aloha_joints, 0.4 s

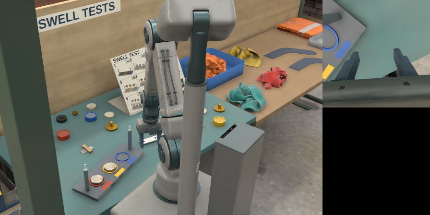R joints 34 28 -3 135 5 17 -4, 341 -209 923, 0 0 -100, -61 -79 0, 62. Torso joints 601. Base. Camera -524 888 1967, 51 -68 -53, -80 -61 2
[0.599, 0.487, -0.046, 2.355, 0.087, 0.302, -0.071, 0.56, 0.601, 0.000, 0.000, 0.000]

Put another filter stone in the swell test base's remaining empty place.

[0.898, 0.560, -0.035, 2.230, 0.064, 0.358, -0.282, 0.59, 0.601, 0.000, 0.000, 0.000]
